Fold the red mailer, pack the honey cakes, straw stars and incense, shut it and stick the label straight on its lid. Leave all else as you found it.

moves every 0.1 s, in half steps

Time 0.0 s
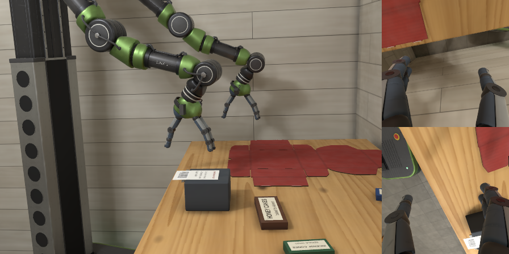C511 R494576569500600500592500460126t500425646i512574647m488574647e432489586 L549576693500600500408500540126t500575645i512426647m488426647e489479695

R497498499 L496496501
B503498503
B510493509
B520487518
B530482527
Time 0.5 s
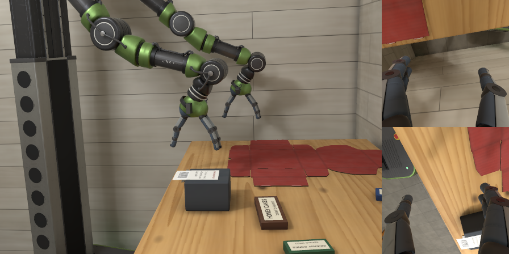C511 R501575568500600500593500464126t500425646i512574647m488574647e437489583 L551575695500600500407500536126t500575645i512426647m488426647e492478694

B538477534
B543473538
B546471541
B547471542
B545473541
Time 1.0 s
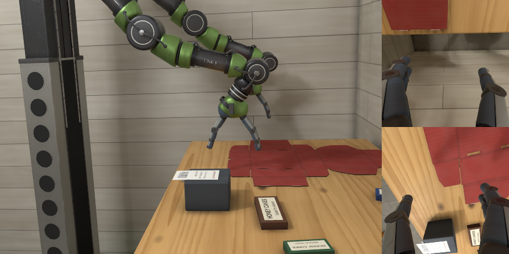C511 R531576564500600500598500478126t500425646i512574647m488574647e465489570 L562576696500600500402500522126t500575645i512426647m488426647e502478688

B541475538
B535479532
B527483525
B518489516
B508495507
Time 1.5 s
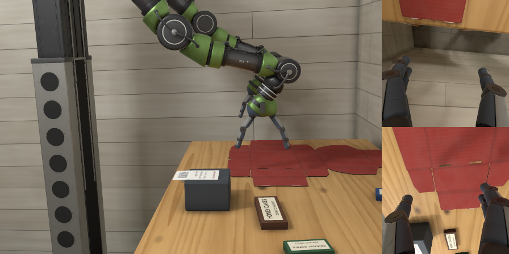C511 R550576564499600500599501487126t500425646i512574647m488574647e485489564 L569576699500600500401500513126t500575645i512426647m488426647e510479685

hold
hold
R506494498499500506500t500507500i500493500m500493500 L501488490498502494500 B500500500
R521494491499498510500t500512500i500488500m500488500 L515484476498504489500
R536488481501492494500t500511500i500489500m500489500 L536478453495508482500
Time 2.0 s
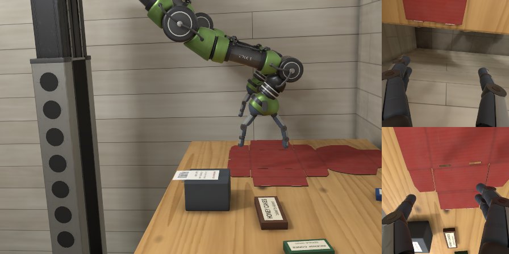C511 R552575564497600499599503488113t500434646i512564647m488564647e491485563 L570574697504600499401504514126t500575645i512426647m488426647e508481684

R542482477502486475500t500511499i500490499m500490499 L549470437491512472500
R545476473504482462500t500511500i500489500m500489500 L555460423490516466500
R548470471503480457500t500511500i500489500m500489500 L553454417489516462500
R551472472503480460500t500512500i500488500m500488500 L559452416488516460500
R558476472503480465500t500511500i500489500m500489500 L564454415487516458500
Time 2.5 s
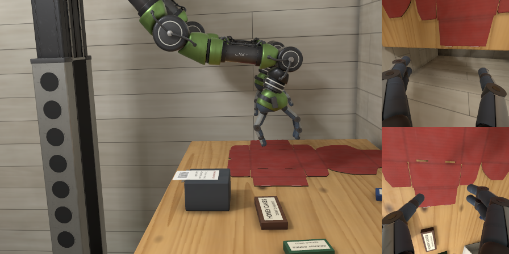C511 R564570558523597503597477502079t500451646i512547647m488547647e484491561 L583566680529595489408530523126t500575645i512426647m488426647e499489677

R562476471502482467500t500511500i500489500m500489500 L568458415486518461500
R564478470501482468500t500511500i500488500m500488500 L570458413486518461500
R561476469501482468500t500512500i500488500m500488500 L567458413488518460500
R557476470502482467500t500512500i500488500m500488500 L564456415488516460500
R553474472502482467500t500512500i500488500m500488500 L561456417488516460500
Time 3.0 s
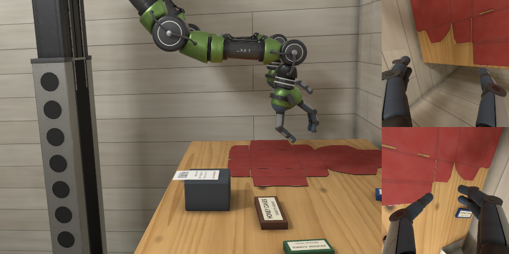C511 R578565552545589510588454514044t500469646i512530647m488530647e484491558 L599557661553581476424558530126t500575645i512426647m488426647e497491672

R550476474502484470500t500513500i500487500m500487500 L558460424488514463500
R541482478502486477500t500513500i500487500m500487500 L544468440490512471500
R531488485501490483500t500505499i500496499m500496499 L533478459493508478500
R516492492t500515494i500488496m500488496 L519488478
Rt500504499i500496499m500496499 L506494491
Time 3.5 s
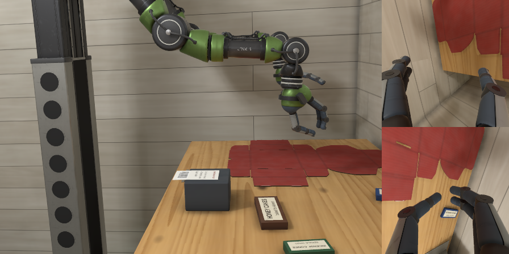C511 R586562548556582515579443521011t500487643i512514645m488514645e485490556 L608551650564570467438572532126t500575645i512426647m488426647e497491669

Rt500514495i500489497m500489497 L499496498499502498500
Rt500496503i500501502m500501502
Rt500504499i500496499m500496499
R498498501t500493503i500504502m500504502
hold
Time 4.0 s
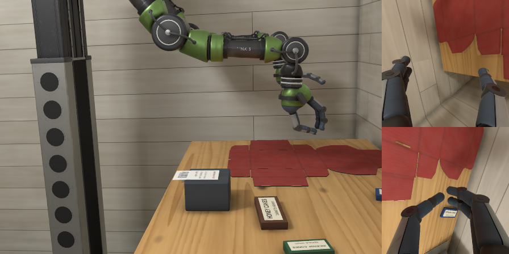C511 R586562548556582514579442521007t500488644i512512646m488512646e484490556 L608551650564569467439572532126t500575645i512426647m488426647e497491669

hold
L496496501
L496496501
hold
hold
hold
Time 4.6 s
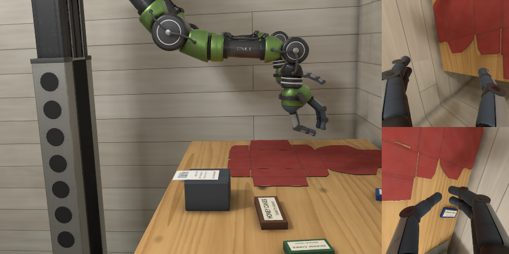C511 R586562548556582514579442521012t500485645i512514646m488514646e484490556 L608551650564569467438572532126t500575645i512426647m488426647e497491669

R497508499e507504500 L498508501e506504498
R497522499e507518500 L497522499e506520498
R497540499e507534500 L497540499e504536499
R498554501e509542499 L497554499e506544498
R498560501e509544499 L498560501e506546498
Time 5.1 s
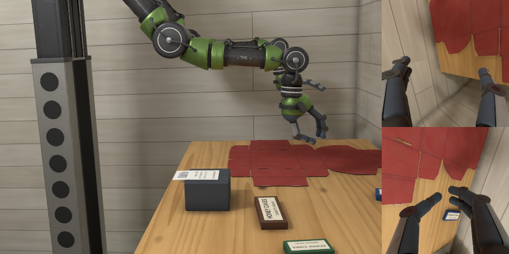C511 R586570548556582514579442521012t500485645i512514646m488514646e485495556 L608559650564569467438572532126t500575645i512426647m488426647e497497669

R498556501e507546500 L498556501e506546498
R497550499e506546498 L498550501e504548499
R496548501e506546498 L497548499e504548499
R496548501e504546499 L497548499e504546499
R497544499e504546499 L497544499e504546499
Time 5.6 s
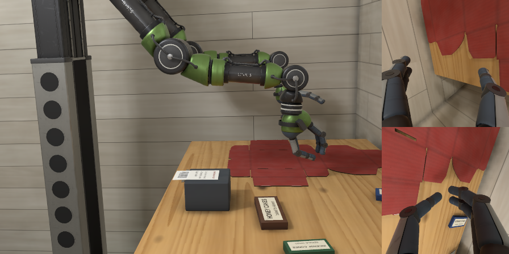C511 R586582548556582514579442521012t500485645i512514646m488514646e485506556 L608570650564569467439572532126t500575645i512426647m488426647e497508669

R497534499e504548499 L498534501e504548499
R497520499e504532499 L498518501e504532499
hold
R498498501
hold
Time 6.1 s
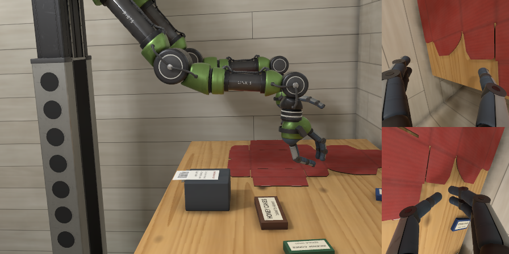C511 R586585548556582514579442521012t500485645i512514646m488514646e484513556 L608574650564569467439572532126t500575645i512426647m488426647e497515669

hold
L497500499
R497500499 L497502499
R497510499 L497510499
R497522499 L500522500
R498534501 L501534502
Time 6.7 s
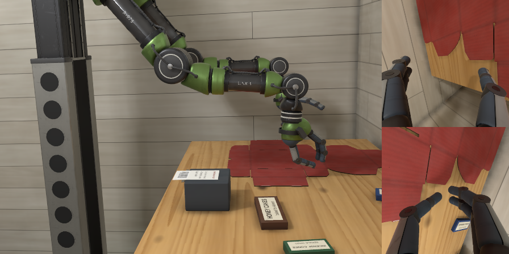C511 R586587548556582514579442521012t500485645i512514646m488514646e485513556 L608576650564569467438572532126t500575645i512426647m488426647e497514669

R498540501 L503542501
R497538502 L500540500
R497530502 L500532500
R497520499 L498520501
R497512499 L497512499
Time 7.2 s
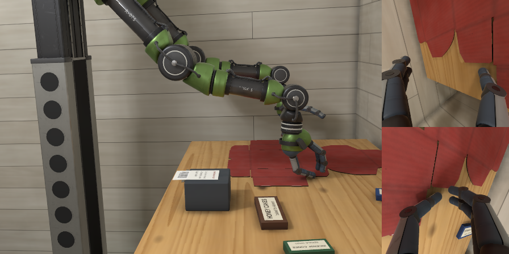C511 R587595548556582515579442521012t500485645i512514646m488514646e488510556 L609583650564569466439572532126t500575646i512426647m488426647e500512669

L496508501
hold
Rt500498501 L497508499500500500500t500502499
hold
Rt500497501 Lt500503499
